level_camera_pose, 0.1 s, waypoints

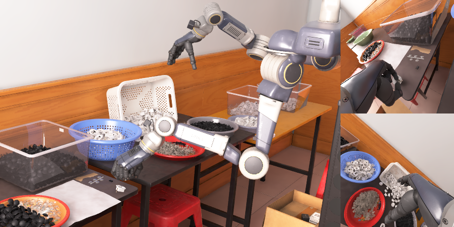R 70 352 1921, 0 100 0, -81 0 59, 96, tips 15 -12 123, 21 106 124, 4 106 125, -13 107 122, -28 104 102. L -105 683 1517, -7 99 13, 93 2 36, 1, tips 17 -34 106, 19 -56 108, 6 -44 67, -10 -42 60, -21 -40 54. Camera 717, 2 28 96, 100 -7 0
R517588730500600500419500559096t500500500i500500500m500500500r500500500l500500500 L474671629493599513593502536001t500500500i500500500m500500500r500500500l500500500

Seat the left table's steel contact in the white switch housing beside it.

L473671629487598514579502561000t500498499i500504498l500500499
